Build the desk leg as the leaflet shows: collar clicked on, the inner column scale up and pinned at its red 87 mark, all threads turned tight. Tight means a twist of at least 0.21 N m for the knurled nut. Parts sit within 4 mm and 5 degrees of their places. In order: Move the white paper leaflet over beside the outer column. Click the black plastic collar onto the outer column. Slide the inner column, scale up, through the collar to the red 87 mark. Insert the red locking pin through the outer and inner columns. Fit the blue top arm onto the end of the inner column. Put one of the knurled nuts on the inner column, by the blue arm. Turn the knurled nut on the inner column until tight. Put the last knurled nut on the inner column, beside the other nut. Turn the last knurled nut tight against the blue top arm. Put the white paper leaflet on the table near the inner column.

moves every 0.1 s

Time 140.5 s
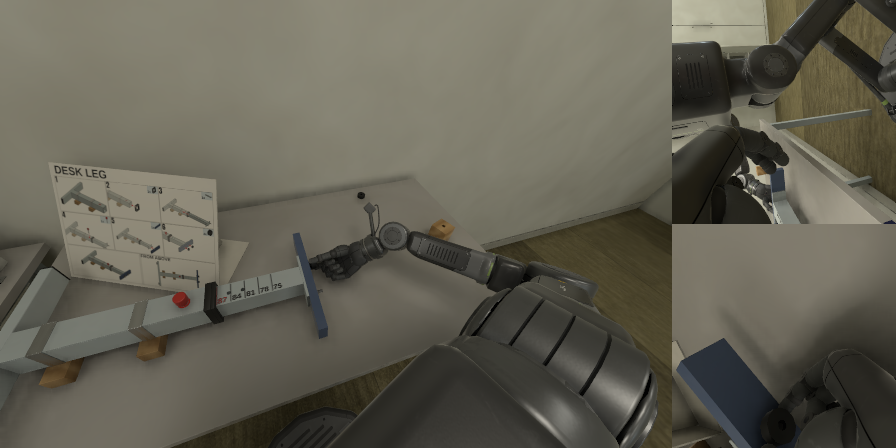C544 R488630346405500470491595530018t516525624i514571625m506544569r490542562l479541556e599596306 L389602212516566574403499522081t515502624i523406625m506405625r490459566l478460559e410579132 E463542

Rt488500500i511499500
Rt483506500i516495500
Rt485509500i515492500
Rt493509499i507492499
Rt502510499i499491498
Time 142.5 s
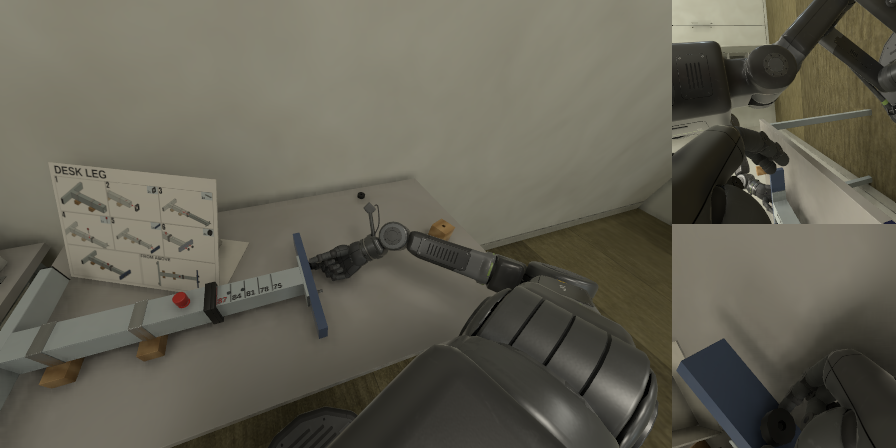C544 R488630346405500470491595530019t516524624i515572625m506544569r490542562l479541556e599596306 L389602212516566574403499522081t515502624i523406625m506405625r490459566l478460559e410579132 E463542

Rt484504500i514496500
Rt483508500i516492500
Rt489509499i510492499
Rt498510499i502492499
Rt506510499i496490498
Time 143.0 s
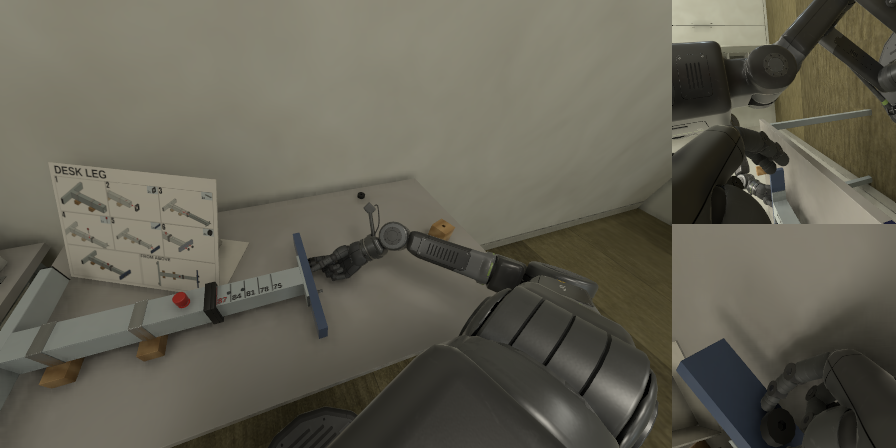C544 R488630346405500470491595530006t497533624i532563625m506544569r490542562l479541556e599596306 L389602212516566574403499522081t515502624i523406625m506405625r490459566l478460559e410579132 E463542

Rt509510499i494490498
Rt509505500i495493498
Ri494493498
Rt509504500i494494498
Rt510504499i493494498
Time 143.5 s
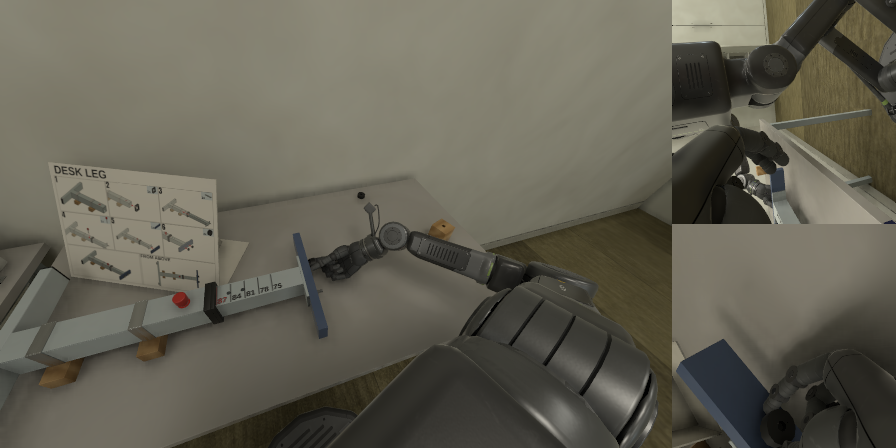C544 R488631346405500470491595530005t502534624i528563625m506544569r490542562l479541556e599596306 L389602211516566574403499522081t515502624i523406625m506405625r490459566l478460559e410579132 E463542

Rt512504498i493494497
Rt512506498i492493497
Rt512507497i492492497
Rt511508497i494491497
Rt509509497
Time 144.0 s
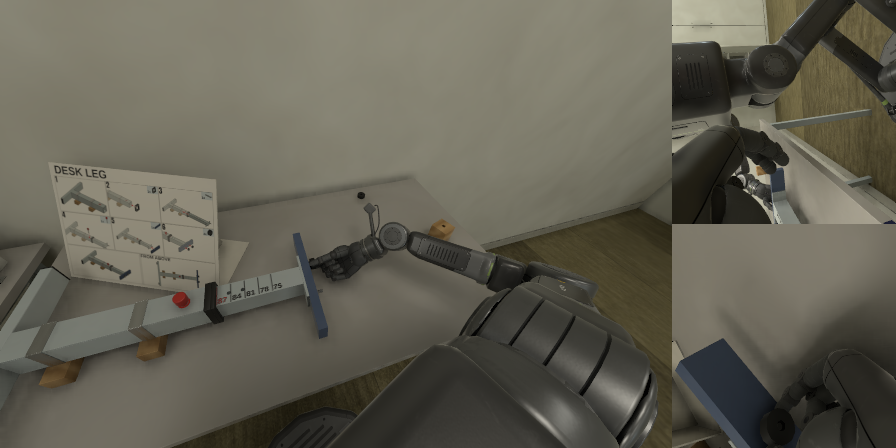C544 R488631345405500470491595530012t513529624i516568625m506544569r490542562l479541556e599596306 L389602211516566574403499522081t515502624i523406625m506405625r490459566l478460559e410579132 E463542

Rt504498500i498501500
Rt502495500i499504500
Rt501495500i500504500
Rt495497500i505502500
Rt487502500i512499500
